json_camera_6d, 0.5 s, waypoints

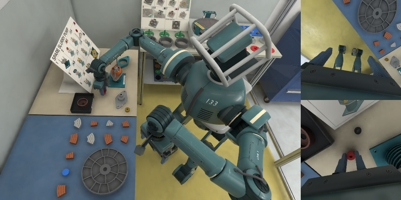R -287 -52 1109, -7 61 79, 26 -75 60, 25. L 11 180 677, -8 61 79, -61 -66 45, 110. Base. Camera 889, 8 -61 -79
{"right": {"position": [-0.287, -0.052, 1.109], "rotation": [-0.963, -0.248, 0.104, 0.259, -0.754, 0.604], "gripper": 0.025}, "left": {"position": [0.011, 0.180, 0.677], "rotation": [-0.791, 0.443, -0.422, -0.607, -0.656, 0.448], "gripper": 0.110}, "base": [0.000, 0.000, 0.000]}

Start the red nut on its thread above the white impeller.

{"right": {"position": [-0.251, -0.162, 1.052], "rotation": [-0.993, -0.121, 0.002, 0.097, -0.785, 0.611], "gripper": 0.000}, "left": {"position": [0.011, 0.180, 0.677], "rotation": [-0.791, 0.443, -0.422, -0.607, -0.657, 0.448], "gripper": 0.110}, "base": [0.000, 0.000, 0.000]}
